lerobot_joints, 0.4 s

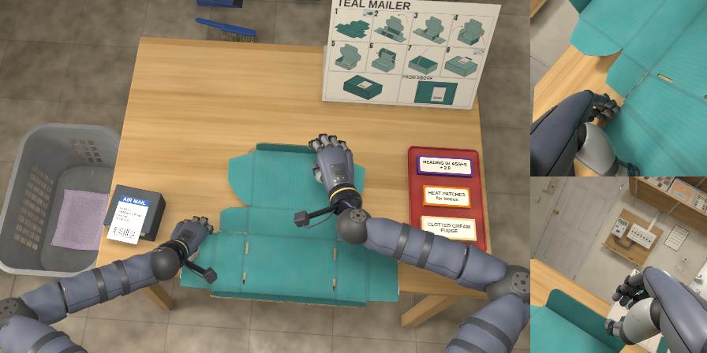R joints 83 41 -91 112 10 -56 92, 633 -65 987, 56 26 -79, 80 10 60, 29, tips 15 25 125, 21 69 125, 4 69 125, -13 69 122, -27 71 109. L joints 66 61 -97 119 32 -48 61, 475 206 755, 0 0 -100, -95 32 0, 85, tips 13 4 124, 21 -95 125, 4 -95 125, -12 -96 122, -28 -97 106. Torso joints 627. Base. Camera 95 11 2124, 39 3 -92, 5 -100 -1
{"right_j1.pos": 82.7, "right_j2.pos": 40.8, "right_j3.pos": -90.7, "right_j4.pos": 112.1, "right_j5.pos": 10.0, "right_j6.pos": -56.2, "right_j7.pos": 91.9, "right_grip.pos": 30, "right_thumb_x.pos": 15.1, "right_thumb_y.pos": 25.3, "right_thumb_z.pos": 124.8, "right_index_x.pos": 20.6, "right_index_y.pos": 69.0, "right_index_z.pos": 125.3, "right_middle_x.pos": 4.4, "right_middle_y.pos": 68.6, "right_middle_z.pos": 125.3, "right_ring_x.pos": -12.8, "right_ring_y.pos": 68.9, "right_ring_z.pos": 121.8, "right_little_x.pos": -27.0, "right_little_y.pos": 71.0, "right_little_z.pos": 108.9, "left_j1.pos": 66.0, "left_j2.pos": 61.1, "left_j3.pos": -96.8, "left_j4.pos": 118.5, "left_j5.pos": 32.3, "left_j6.pos": -48.2, "left_j7.pos": 60.6, "left_grip.pos": 88, "left_thumb_x.pos": 13.2, "left_thumb_y.pos": 4.4, "left_thumb_z.pos": 123.5, "left_index_x.pos": 21.4, "left_index_y.pos": -95.2, "left_index_z.pos": 125.2, "left_middle_x.pos": 3.8, "left_middle_y.pos": -95.1, "left_middle_z.pos": 125.2, "left_ring_x.pos": -12.5, "left_ring_y.pos": -96.0, "left_ring_z.pos": 121.7, "left_little_x.pos": -27.5, "left_little_y.pos": -96.8, "left_little_z.pos": 105.8, "t1.pos": 626.7, "forward.pos": 0.0, "left.pos": 0.0, "turn_left.pos": 0.0}

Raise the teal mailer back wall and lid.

{"right_j1.pos": 98.0, "right_j2.pos": 32.4, "right_j3.pos": -107.7, "right_j4.pos": 85.6, "right_j5.pos": 45.7, "right_j6.pos": -26.0, "right_j7.pos": 64.4, "right_grip.pos": 30, "right_thumb_x.pos": 15.1, "right_thumb_y.pos": 25.4, "right_thumb_z.pos": 124.8, "right_index_x.pos": 20.6, "right_index_y.pos": 69.4, "right_index_z.pos": 125.6, "right_middle_x.pos": 4.4, "right_middle_y.pos": 67.9, "right_middle_z.pos": 125.2, "right_ring_x.pos": -12.8, "right_ring_y.pos": 69.0, "right_ring_z.pos": 121.7, "right_little_x.pos": -27.1, "right_little_y.pos": 71.0, "right_little_z.pos": 108.9, "left_j1.pos": 64.1, "left_j2.pos": 61.3, "left_j3.pos": -97.3, "left_j4.pos": 117.9, "left_j5.pos": 28.2, "left_j6.pos": -46.5, "left_j7.pos": 62.9, "left_grip.pos": 85, "left_thumb_x.pos": 14.9, "left_thumb_y.pos": 0.9, "left_thumb_z.pos": 124.5, "left_index_x.pos": 21.3, "left_index_y.pos": -94.7, "left_index_z.pos": 125.2, "left_middle_x.pos": 3.8, "left_middle_y.pos": -95.2, "left_middle_z.pos": 125.2, "left_ring_x.pos": -12.4, "left_ring_y.pos": -96.2, "left_ring_z.pos": 121.7, "left_little_x.pos": -27.5, "left_little_y.pos": -97.0, "left_little_z.pos": 105.8, "t1.pos": 625.2, "forward.pos": 0.0, "left.pos": 0.0, "turn_left.pos": 0.0}
